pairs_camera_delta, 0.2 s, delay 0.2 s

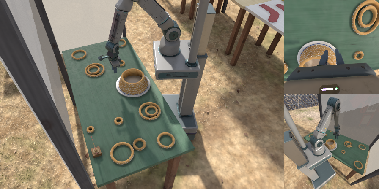R -198 -175 1588, -5 58 81, -43 -75 51, 24. Base. Camera 1207, 0 -66 -75

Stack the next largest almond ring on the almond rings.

position x=-88 y=-18 z=+55 rotation rx=-0.3 ry=-1.8 rz=-1.6 | base forward=+0 left=+0 turn_left=+0.0
